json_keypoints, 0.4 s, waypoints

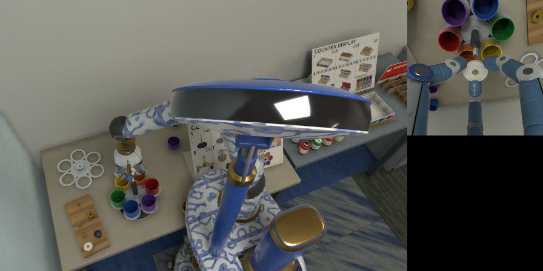R 279 332 254, 0 0 -100, 66 75 0, 26, tips 0 -20 147, 19 10 146, -19 11 146. Base. Camera -315 391 1298, 51 -28 -82, -39 -92 7
{"arm": {"points": [279.6, 331.9, 373.6, 264.3, 315.0, 253.6, 294.7, 349.6, 253.7], "thumb": [0.0, -20.0, 147.0], "index": [18.6, 10.2, 146.5], "middle": [-18.8, 11.0, 146.4]}, "base": [0.0, 0.0, 0.000]}

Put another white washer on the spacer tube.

{"arm": {"points": [277.7, 335.4, 347.4, 267.5, 321.8, 227.6, 287.8, 344.9, 227.3], "thumb": [0.0, -14.7, 145.2], "index": [12.2, 7.0, 144.1], "middle": [-11.9, 7.0, 143.4]}, "base": [0.2, -0.1, 0.000]}
